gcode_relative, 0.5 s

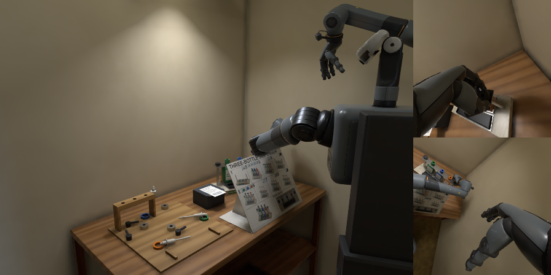R 385 115 641, -6 -39 -92, 89 39 -23, 96, tips 17 -13 122, 29 106 123, 6 107 125, -18 107 121. L 652 437 167, 0 1 -100, -20 -98 -1, 22, tips 16 -28 123, 25 -67 124, 6 -66 124, -14 -43 56. Base. Camera -967 267 653, 93 29 -23, 29 -96 -1

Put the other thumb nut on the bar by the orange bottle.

T2 G91 G1 X0.0 Y0.0 Z0.0 A0.0 B0.0 C0.0 S24.4
T2 M100 (thumb) -1.0 12.4 2.8
T2 M100 (index) 0.0 -5.0 0.9
T2 M100 (middle) 0.0 -5.3 0.7
